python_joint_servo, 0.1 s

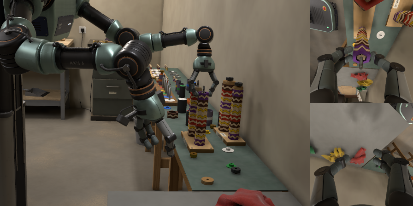R joints 13 62 72 78 -81 -146, 503 -576 250, 29 24 -92, -63 78 0, 57, tips 0 -37 145, 12 36 147, -12 36 146. L joints 52 -7 49 7 -99 -164, 663 119 239, 2 -21 -98, 99 16 -1, 40, tips 0 29 145, 12 -28 146, -12 -28 146. Torso joints 854. Base. Camera 506 -1524 594, -2 97 -24, 100 3 5
right.servo_j([0.225, 1.078, 1.259, 1.358, -1.415, -2.540])
right.gripper.move(0.057)
right.move_thumb(0.000, -0.037, 0.145)
right.move_index(0.012, 0.036, 0.147)
right.move_middle(-0.012, 0.036, 0.146)
left.servo_j([0.915, -0.125, 0.862, 0.131, -1.735, -2.857])
left.gripper.move(0.040)
left.move_thumb(0.000, 0.029, 0.145)
left.move_index(0.012, -0.028, 0.146)
left.move_middle(-0.012, -0.028, 0.146)
torso.move(0.854)
base.move(0.000, 0.000, 0.000)

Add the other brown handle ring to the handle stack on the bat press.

right.servo_j([0.218, 1.083, 1.266, 1.364, -1.411, -2.536])
right.move_thumb(0.000, -0.038, 0.145)
right.move_index(0.012, 0.037, 0.147)
right.move_middle(-0.012, 0.037, 0.147)
left.servo_j([0.875, -0.064, 1.001, 0.187, -1.823, -2.845])
left.gripper.move(0.062)
left.move_thumb(0.000, 0.044, 0.145)
left.move_index(0.012, -0.043, 0.146)
left.move_middle(-0.012, -0.043, 0.146)
